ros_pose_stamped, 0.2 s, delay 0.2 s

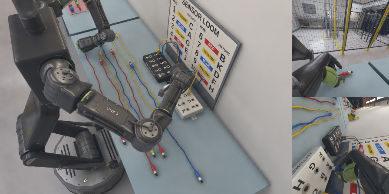R 572 -158 76, 59 7 -80, 0 100 9, 2, tips 15 35 124, 16 58 125, 6 45 63, -10 43 56, -22 41 51. L 197 342 42, -8 67 -74, 100 2 -9, 12, tips 15 -28 124, 15 -66 125, 6 -44 74, -10 -40 66, -22 -40 59. Base. Camera 95 -758 896, 26 55 -79, 91 -42 0
right_pose: {position: {x: 0.5721, y: -0.1581, z: 0.0762}, orientation: {x: 0.014, y: 0.949, z: 0.042, w: 0.312}}
right_gripper: {position: 0.0017}
right_thumb: {thumb_x: 0.0149, thumb_y: 0.0350, thumb_z: 0.1240}
right_index: {index_x: 0.0157, index_y: 0.0584, index_z: 0.1253}
right_middle: {middle_x: 0.0065, middle_y: 0.0448, middle_z: 0.0628}
right_ring: {ring_x: -0.0099, ring_y: 0.0429, ring_z: 0.0557}
right_little: {little_x: -0.0217, little_y: 0.0414, little_z: 0.0512}
left_pose: {position: {x: 0.1965, y: 0.3417, z: 0.0420}, orientation: {x: -0.665, y: -0.654, z: -0.222, w: 0.285}}
left_gripper: {position: 0.0119}
left_thumb: {thumb_x: 0.0150, thumb_y: -0.0279, thumb_z: 0.1244}
left_index: {index_x: 0.0154, index_y: -0.0661, index_z: 0.1254}
left_middle: {middle_x: 0.0062, middle_y: -0.0436, middle_z: 0.0738}
left_ring: {ring_x: -0.0096, ring_y: -0.0399, ring_z: 0.0661}
left_little: {little_x: -0.0217, little_y: -0.0395, little_z: 0.0591}
base: {forward: 0.0000, left: 0.0000, turn_left: 0.000}

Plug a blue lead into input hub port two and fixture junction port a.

right_pose: {position: {x: 0.5742, y: -0.1583, z: 0.0714}, orientation: {x: 0.015, y: 0.949, z: 0.046, w: 0.313}}
right_gripper: {position: 0.0000}
right_thumb: {thumb_x: 0.0160, thumb_y: 0.0483, thumb_z: 0.1195}
right_index: {index_x: 0.0178, index_y: 0.0444, index_z: 0.1203}
right_middle: {middle_x: 0.0065, middle_y: 0.0448, middle_z: 0.0627}
right_ring: {ring_x: -0.0100, ring_y: 0.0432, ring_z: 0.0555}
right_little: {little_x: -0.0211, little_y: 0.0406, little_z: 0.0513}
left_pose: {position: {x: 0.1966, y: 0.3419, z: 0.0419}, orientation: {x: -0.665, y: -0.654, z: -0.222, w: 0.285}}
left_gripper: {position: 0.0122}
left_thumb: {thumb_x: 0.0150, thumb_y: -0.0280, thumb_z: 0.1244}
left_index: {index_x: 0.0153, index_y: -0.0657, index_z: 0.1253}
left_middle: {middle_x: 0.0061, middle_y: -0.0439, middle_z: 0.0739}
left_ring: {ring_x: -0.0097, ring_y: -0.0399, ring_z: 0.0661}
left_little: {little_x: -0.0212, little_y: -0.0395, little_z: 0.0585}
base: {forward: -0.0001, left: 0.0000, turn_left: 0.000}
